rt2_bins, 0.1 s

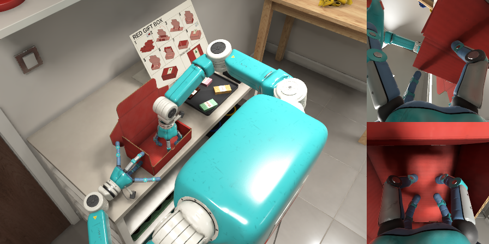R 389 -57 896, 0 0 -100, -72 70 0, 47, tips 0 -35 123, 29 0 124, 0 26 123, -33 0 124. L 368 108 997, 1 -99 14, 30 -13 -95, 80, tips 0 63 120, 98 0 106, 0 -30 127, -100 0 105. Base. Camera -148 447 1901, 43 -48 -76, -76 -65 -2

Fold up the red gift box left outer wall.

0 128 128 128 128 128 128 160 128 128 128 128 128 128 128 128 128 128 128 128 128 128 128 128 128 128 141 128 126 129 128 128 128 128 131 127 128 128 128 128 128 128
